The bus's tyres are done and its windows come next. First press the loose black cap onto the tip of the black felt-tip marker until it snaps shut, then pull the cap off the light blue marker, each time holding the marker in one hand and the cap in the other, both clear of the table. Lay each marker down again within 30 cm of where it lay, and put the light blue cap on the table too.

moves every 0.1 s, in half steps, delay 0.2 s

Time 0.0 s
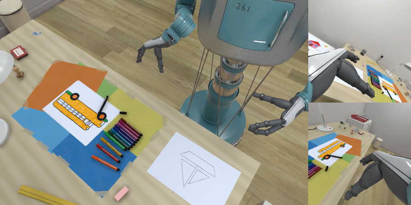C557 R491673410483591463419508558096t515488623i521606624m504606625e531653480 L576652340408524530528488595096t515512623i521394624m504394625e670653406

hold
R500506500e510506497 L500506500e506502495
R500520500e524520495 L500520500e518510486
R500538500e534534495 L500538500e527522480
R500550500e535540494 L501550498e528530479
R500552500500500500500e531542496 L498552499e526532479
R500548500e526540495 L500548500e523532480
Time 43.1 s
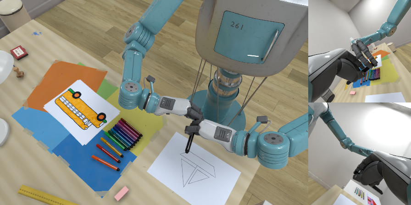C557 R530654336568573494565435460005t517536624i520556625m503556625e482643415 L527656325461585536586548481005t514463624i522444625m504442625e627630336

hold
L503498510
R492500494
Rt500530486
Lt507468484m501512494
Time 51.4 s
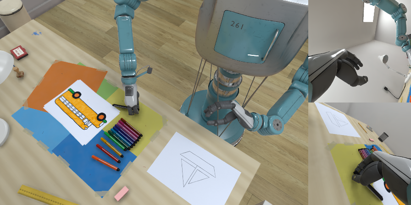C557 R474713380509600499489500401011t519533624i522560626m504558624e468634470 L542664342404522483526592472034t515478624i521429625m504429625e646671388

Rt497495501i500506500m500512501
Rt498499500m501508501
R500490500t498502500i499498500m501504501
R500470500
R494454495499504502500m500497500
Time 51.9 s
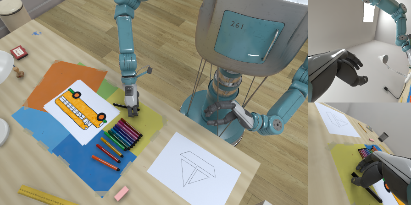C557 R474713380509600499489500401029t516526624i522568625m504572625e468634470 L542664342404522483526592472034t515478624i521429625m504429625e646671388

R481452486494514505500m499495500 L500500500
R467460478491522508500m499495500
R457468470488528509500
R451474465486532512500
R448480463486536512500
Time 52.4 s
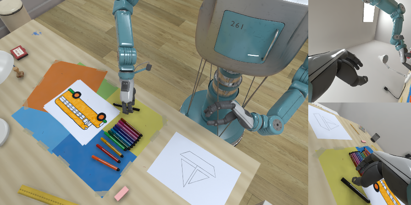C557 R468702375504600492475493403024t515527624i521566625m504567625e468632471 L542664342404522483526592472034t515478624i521429625m504429625e646671388

R448484463486536512500
R446488462486536515500
R446492462486534515500
R449494461486532512500
R455502466490526510500
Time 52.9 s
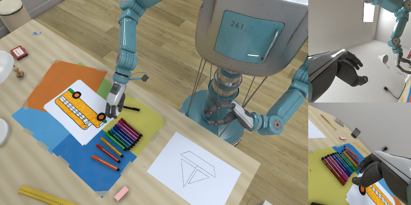C557 R453698365488597481448477418024t515527624i521566625m504567625e476645467 L542664342404522483526592472034t515478624i521429625m504429625e646671388

R463510472491518508500
R476512482495510506500
R489508492
R497502498500502500500
hold
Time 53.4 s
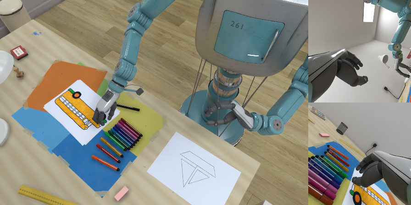C557 R445699359480595477438469428024t515527624i521566625m504567625e481653460 L542664342404522483526592472034t515478624i521429625m504429625e646671388

hold
R494516495
R489532492
R490540487
R495542486499502502500
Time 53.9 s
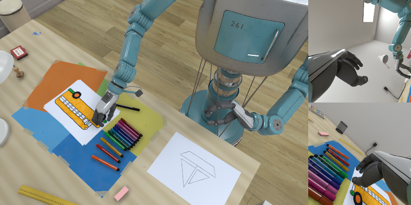C557 R444702358480595477437469428024t515527624i521566625m504567625e482654458 L542664342404522483526592472034t515478624i521429625m504429625e646671388

R501536486
R507526488
R514514485
R519504482
R524500478
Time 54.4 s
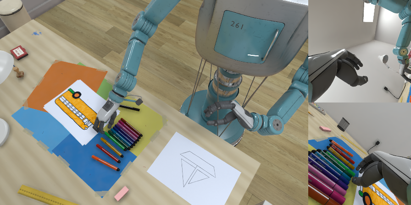C557 R444710354479595477437469429024t515527624i521566625m504567625e486658453 L542664342404522483526592472034t515478624i521429625m504429625e646671388

R525500476e506506482
R527500478e506506482
R525500476
R526500475
R528502476
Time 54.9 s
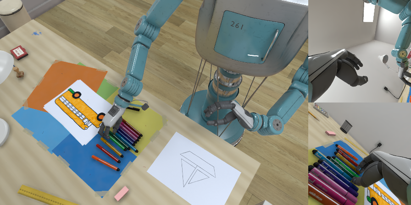C557 R451710348479595477437469429024t515527624i521566625m504567625e489660448 L542664342404522483526592472034t515478624i521429625m504429625e646672388

R524500478
R522496481t500501500m500499500
R513484490502500497500i500499500
R505472496506500495500
R502468501513500490500
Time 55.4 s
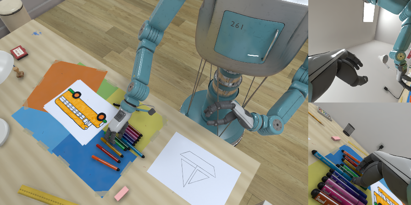C557 R457709343480595477437470429023t515528624i521566625m504566625e492661444 L542664341404522483526592472034t515478624i521429625m504429625e646672388

R506470499518500483500
R512476497523500480500
R521484496524500478500
R525496496519500482500
R525504496515500486500
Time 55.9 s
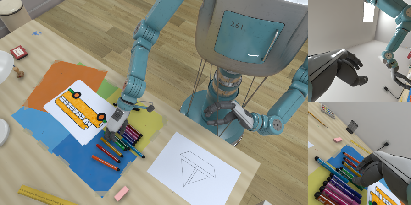C557 R460703344494600493434491426022t515528624i521565625m504566625e487657438 L542664342404522483526592472034t515478624i521429625m504429625e646672388

R515506496
hold
hold
hold
R515502486
R530504473
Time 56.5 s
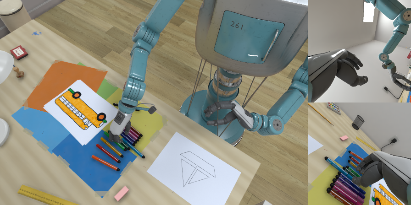C557 R464703343500600500433500425022t515528624i521565625m504566625e487656435 L542664342404522483526592472034t515478624i521429625m504429625e646672388

R546508462498498499500
R550512457
R550516457500498500500
R544520461500498500500
R532528471
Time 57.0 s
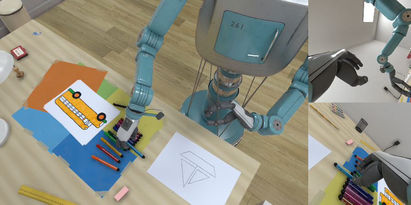C557 R473705335500600500434500425022t515528624i521565625m504566625e494658426 L542664342404522483526592472034t515478624i521429625m504429625e646672388

R519532484
R508530493
R501522498
R500512500
hold
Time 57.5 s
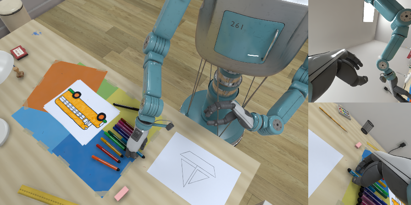C557 R479713330500600500435500424022t515528624i521565625m504566625e498659422 L542664342404522483526592472034t515478624i521429625m504429625e646672388

hold
Rt500503500i500497500m500497500
Rt500505500i500495500m500495500
Rm500495500
Rt500505500i500495500m500494500
Rt500505500i500495500m500494500
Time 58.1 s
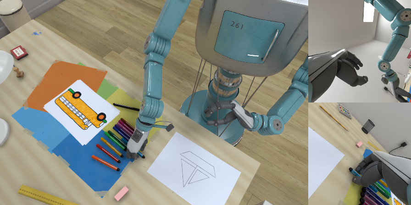C557 R479713330500600500435500424016t515531625i521562625m504562626e499659422 L542664342404522483526592472034t515478624i521429625m504429625e646672388

Rt500505500i500495500m500494500
Rt500506500i500495500m500499500
Rt500503499i500499499m500498499
Rt501509497i500496498m501497498
hold
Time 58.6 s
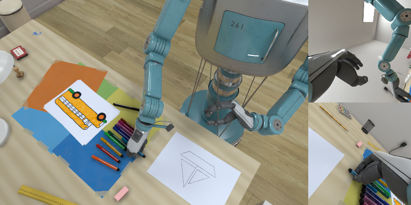C557 R479713330500600500435500424008t515534625i521556626m504557626e499659422 L542664342404522483526592472034t515478624i521429625m504429625e646672388

Ri500494499m500495499
Rt500508498
R500498500
R500488500
R500472500501500498500e486494502
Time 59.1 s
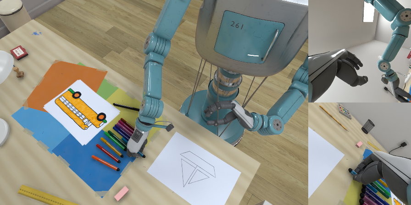C557 R479713330500600499435500424006t515535625i521556626m504556626e499659422 L542664342404522483526592472034t515478624i521429625m504429625e646672388

R504458498502502491500
R509450494504504485500
R513448492505508476500
R517448490508512469500
R523448490509512464500
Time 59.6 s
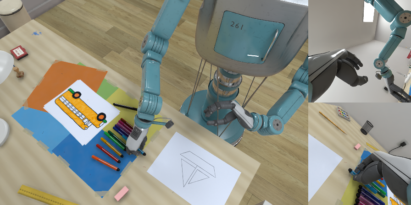C557 R481704329508600501433506426006t515535625i521555626m504556626e496657420 L542664342404522483526592472034t515478624i521429625m504429625e646672388

R527450488510512463500
R528452489511512466500 L496502499
R530452487511512466500 L490502497
R531454488509512464500 L487502498
R531456488509512464500 L487504498
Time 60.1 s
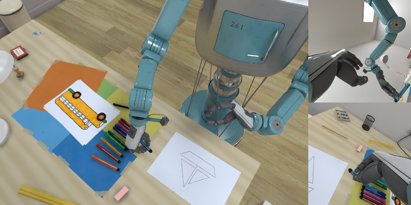C557 R489691327539592507432534435006t515535625i521555626m504556626e496651410 L542664341404522483526592472034t515478624i521429625m504429625e645672388

R533458490509512464500e493470472 L484504498
R536458489509512464500e488468476 L482504497
R534460488509514464500e488468479 L480504497
R537460488510512463500e494472478 L480506497
R538462489510512463500e492474481 L480504497
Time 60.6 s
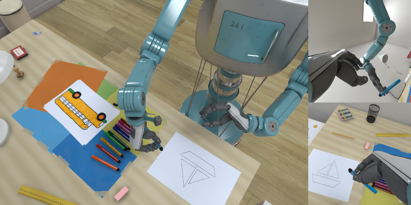C557 R499679324567574509441560447006t515535625i521555626m504556626e496643403 L538665341404522483526592472034t515478624i521429625m504429625e641671387

R538464489509512464500e491478486 L482504497
R540464490509514464500e494480488 L484502498
R543466490509512464500e497486490 L485504496
R543470490508512466500e500490493 L487502498
R542476491508510469500e501496496 L487504498
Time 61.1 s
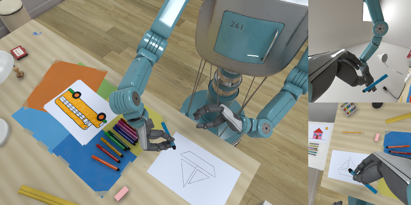C557 R510668321588547505459581459006t515535625i521555626m504556626e494638399 L533666340404522483526592472034t515478624i521429625m504429625e636671385

R540480493507508478500e501500498 L488502499
R536490495504506485500e504506501 L491502498
R522494497
hold
hold
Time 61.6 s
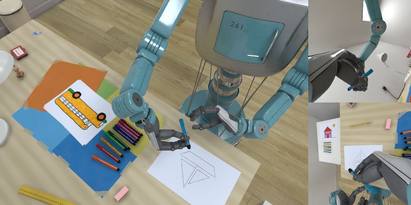C557 R521662319596528501474591467006t515535625i521555626m504556626e495638399 L530667339404522483526592472034t515478624i521429625m504429625e634670384

hold
L490502503498500499500t500496500i500505500m500504500
L479504504500500497500
L470506503500500497500t500496500i500505500m500504500
L472506501500500497500t500499500i500501500m501500500
L478506499t501493499i500505499m500502500
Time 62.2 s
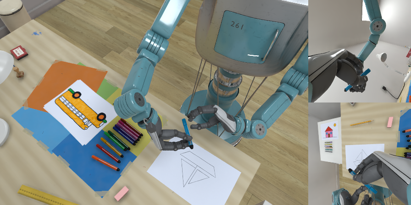C557 R521662319596528501474591467006t515535625i521555626m504556626e495638399 L527667340404523483527592472027t515475624i521433625m504432625e631670384

L484504498t501500500i500501500m500499500e490496490
L491502498t501494499i500505499m500502500
Lt500502501i500498501
Lt500497500i500502500
Lt499501501
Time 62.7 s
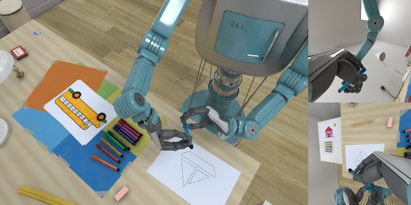C557 R521662319596528501474591467006t515535625i521555626m504556626e495638399 L522669339404524482528592471020t516470624i521437625m504433625e628669382

Lt499496500i500505500m500504500
Li500505500
Lt500496500m500504500
Lt500496500i500505500m500504500
Lt500496500i500505500m500504500
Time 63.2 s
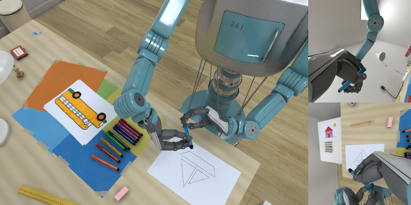C557 R521662319596528501474591467006t515535625i521555626m503556626e495638399 L523669339404524482528592471013t515467624i521441625m504438625e629669382

Lt500501500i500500499m500504500
Li500499499m500504500
Lm500504500
Lt501493498i500504499m500500499
Lt501485496i500509498m500502499
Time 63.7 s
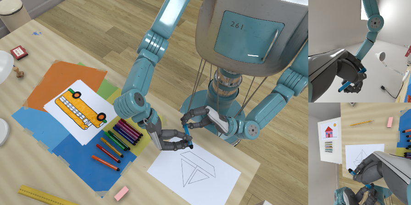C557 R521662319596528501474591467006t515535625i521555626m503556626e495638399 L523669339404524482528592471011t515468625i521441625m504443625e629669382

Lt502478493i499513496m500504497
Li499513495m500506497
hold
Li499513495
Rt502509498i499495498m501495498
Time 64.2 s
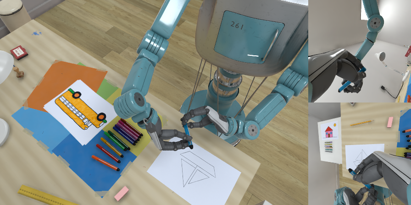C557 R521662319596527501474591467006t515535625i521555626m503556626e495638399 L523669339404524482528592471006t515464624i521444625m504443625e629669382

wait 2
Rt500504499i500497499m500498499
Rt499500500i501500500m499500500
Rt500499500i500501500m499501500
Rt500498500i500502500m500502500
Rt500498500i500502500m500502500
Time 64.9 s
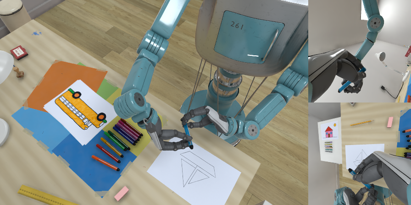C557 R521662319596527501474591467007t515534625i521556626m504557627e495638399 L523669339404524483528592471006t515464624i521444625m504443624e628669382

Rt500497500i500503500m500503500
Rt500493499i500508500m500509499
Rt500490499i500511500m500511499
Rt500493499
hold
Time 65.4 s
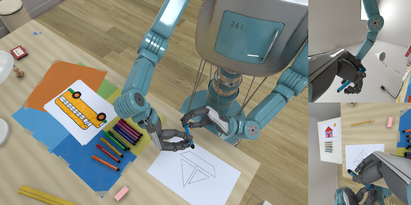C557 R521662319596528501474591467018t515529625i521562626m503563626e495638399 L523669339404524482528592471006t515464624i521443625m504443624e629669382

hold
hold
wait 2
R502502507498502509500
R505502514498504519500m501500499
R506500519498506523500 Lt501483494i499514495m501505498
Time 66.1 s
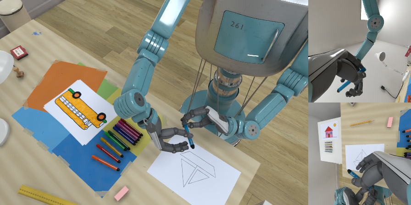C557 R521662319596528500474590467031t515524624i521569626m503570626e495639399 L523669339404524482528592471006t515464624i521443625m504443624e629669382

R504500518496506525500
R505502516496506525500
R505500516496506525500
R506500519496506522500
R505500516496506522500
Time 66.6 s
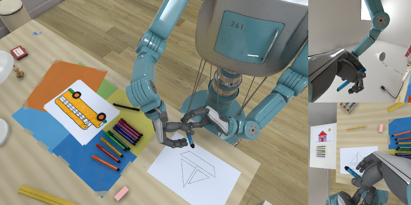C557 R522663323587548494453581466031t515524624i521569626m504570625e492643405 L523669339404524482528592471006t514464624i520444626m504443625e629669382

R503502510
hold
R500500500500500500500
Rt500502500i500495499m500498500
Rt500504500i500493499m500496500
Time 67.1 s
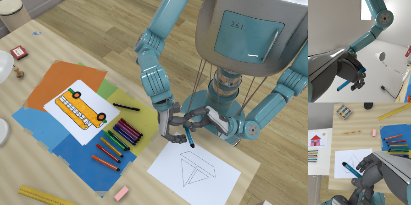C557 R522663326581558490442574466031t515524624i521569626m504570625e492645407 L523669339404524482528592471006t514464624i520444626m505443625e629669382

Rt500504500
Rt500504500i500495500m500496500
Rt500504500i500496500m500496500
Ri500496500m500496500
Rt500504500i500495500m500496500
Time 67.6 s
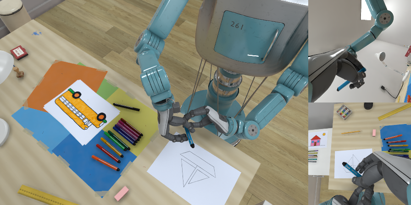C557 R522663326581558490442574466019t515529624i521561625m504564625e492645407 L523669339404524482528592471006t514464624i520444626m505443625e629669382

Rt500504500i500496500m500496500 Li500514494
Rt500504500i500496500m500496500
Rt500499500i500498500m500496500
Ri500500499m500496500
Rm500496501
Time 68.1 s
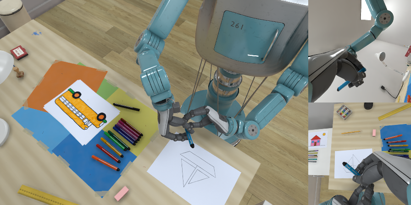C557 R522663326581558490442574466011t515532625i521557626m504558625e492645407 L523669339404524482528592471006t514464624i520444625m505443625e629669382

Ri500501500m500496500
Rt500505499i500498500m500500499
Rt501513497i499493498m500498498
Rt502520494i499488496m500496497
Rt502519494i499488496m500494497
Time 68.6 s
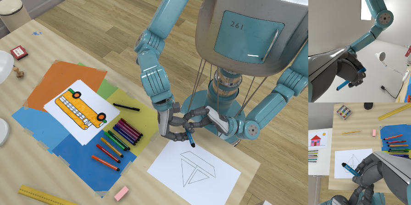C557 R522663326581558490442574466009t515532624i521556625m504557625e492645407 L523669339404524482528592471006t514464624i520444625m505443625e629669382

Ri499488495m500493497
hold
Rt502518494
hold
hold
R501498496t502519493i500488495 L499502504t503482494i500515494
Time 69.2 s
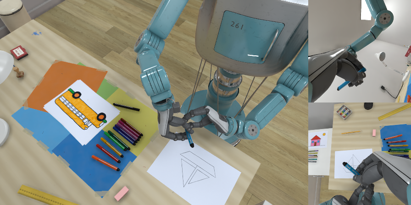C557 R522663326581558490442574466006t515534624i520555625m504556625e492645407 L523669339404524482528592471006t514464624i520444625m505443625e629669382

R502498491 L500504507
R501496488 L499506512
R501492486 L497506518
R501494486 L498504513
R502496487 L498504513
R501494488 L498506513
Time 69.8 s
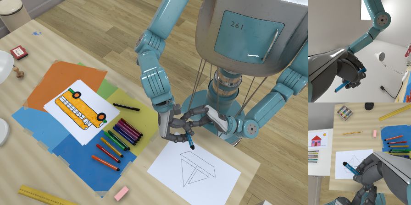C557 R522662324581558490442574466006t515534624i520555625m504556625e493643405 L522670342404524482528592471006t514465624i523446625m505442625e629670384

R501494488 L498506513t504481493i497513494
R501496488 L499504512
R501496488 L500504510e507502500
R500496493 L500502507e508500496
hold
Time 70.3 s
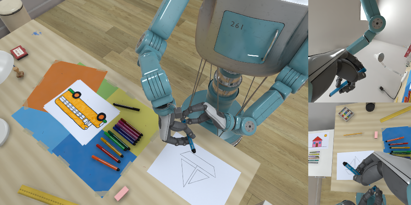C557 R523661321581558490442574466006t515534624i520555625m504556625e494641402 L522671345404524482528592471006t514465624i520445625m505443625e629670386

hold
hold
hold
Rt502517494i500489496 Lt504483494e493502510
Rt501516495 Lt504484495i500513494m500504498e487502518
R497500500t501515495 L499502502t504485495
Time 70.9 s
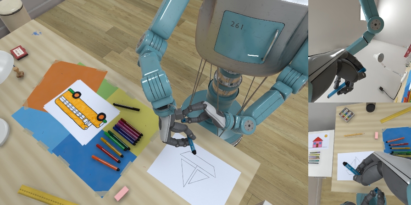C557 R523661320581558490442574466006t515534624i520555625m504556625e494641402 L522671345404524482528592471006t514465624i520445625m505443625e629670387

R485504504500500503500i500489496 L497508510501500496500i500512494
R470508510501502506500i500490496 L496516519503500490500t503485495i500512495m500503499e502504517
R457514520503504510500t501514495m500494497 L493520522504498481500
R446518529505508514500 L490520520506498475500
R434524538508510519500 L491522518507498470500
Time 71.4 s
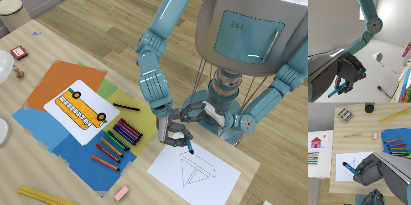C557 R519662321579561489440573467006t515534624i522555625m504556625e491641404 L521674348406529483533590472006t515465624i522445625m504443625e629671391

R426526545509510522500 L491522518508500469500
R423530549509510524500 L491524518508500469500
R421532551509512524500 L490524517508498469500
R420534553511512526500 L490524517508498469500t503486495i498511495
R419534551512512524500 L490522517508500469500
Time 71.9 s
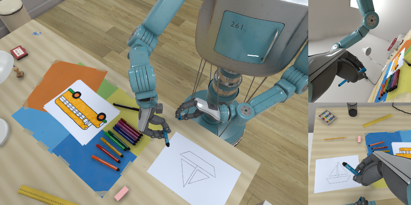C557 R500669332565575487425562477007t515534624i522555625m503556625e483642414 L519681353417554485556580479006t515465624i522445625m504442625e636670382

R421534551512512524500 L491524516510500470500
R421534551512512524500e471492541 L489526514511498468500
R420536553513512522500 L489528514510498467500
R421538551513512522500 L489528512510498467500
R423540549513512522500 L490530510510498467500
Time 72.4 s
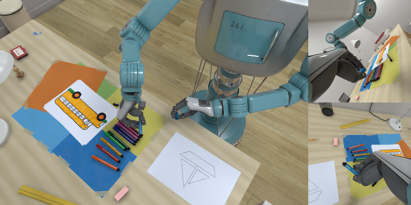C557 R478679346546588489411545492007t515534624i522555625m503556625e475641425 L517688358436576489577563486006t515465624i522445625m504442625e633668378

R424538551513512522500 L490528510510498467500
R423538552515512524500 L489528512510498467500e460490500
R424542551516512522500 L489528512508498469500e462484484
R424544548514512521500 L490528510508498469500e463478472
R424544548516512522500 L490530510510498467500e462474467
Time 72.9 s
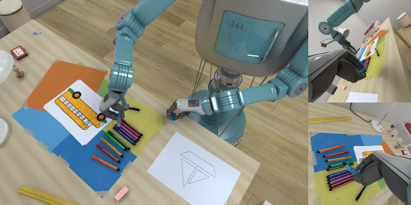C557 R457689359526596497404526507007t515534624i522555625m503556625e472641433 L515696361461592496592539492006t515465624i522445625m504442625e622667379

R427546547516512522500 L490532510510498467500e458472466
R433548545516512519500 L490532507508500469500e456468469
R441546538514510518500 L492530504509500472500e456466472
R452544531512508514500 L494530505509498474500e459466474
R466544522507506510500 L495532504506498482500e468472479
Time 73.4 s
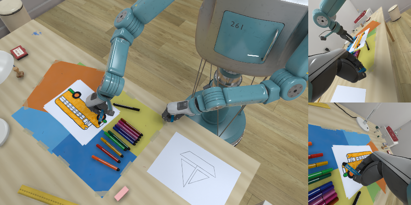C557 R437702372509599509402507520007t515534624i522555625m503556625e472641434 L513705363488599503599512495006t515465624i522445625m504442625e612659371

R479542514505504506500 L497534500504500488500e478478486
R491534506 L499528502e487486490
R497524500 L500522500e495494494
R500514500 Lt504487496m500504498
hold
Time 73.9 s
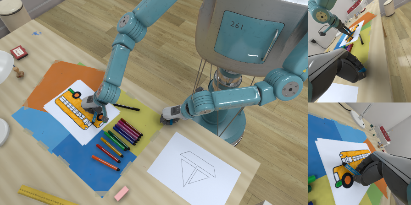C557 R430712376503599514403499524007t515534624i522555625m503556625e475643430 L513713364501600508600499496006t515465624i522445625m504442625e606654367

Rt502516495m501495498
L500500500
hold
L500502500
L500504500e498496496
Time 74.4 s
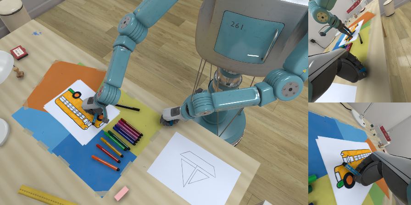C557 R430713376502599514403499524007t515534624i522555625m504556625e475644430 L513714364501600508600500496006t516465624i522445625m504443624e606654367

R500502500t502513496i499493497m500496498 L499504502t501493498i499506498m500502499e498494493
Rt501505498i499501499m500502499 Lt499500500i500501500m500499500
Rt500496500i500509500m500509500 Lt500501500i500499500
Rt500492500i500512500m500510500 Lt500502500i500499500m500498500
Rt500491501i500512501m500509501 Lt500502500i500498499m500497500
